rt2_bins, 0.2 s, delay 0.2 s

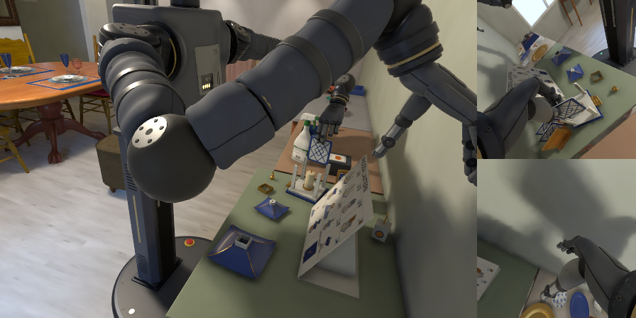R 593 -228 435, 0 0 -100, 100 0 0, 96, tips 15 -12 123, 21 106 124, 4 106 125, -13 107 122, -28 104 102. L 405 338 206, 0 -5 -100, 14 99 -5, 0, tips 15 -41 124, 25 -53 125, 7 -55 125, -10 -42 56, -22 -42 51. Base. Camera 482 -662 607, -33 82 -47, 91 40 6

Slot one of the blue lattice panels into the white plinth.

0 128 128 128 128 128 128 0 128 128 128 128 128 128 128 128 128 128 128 128 128 128 128 128 128 111 128 128 128 254 128 128 128 128 128 128 128 128 128 128 128 128 128 128 128 128 128 128
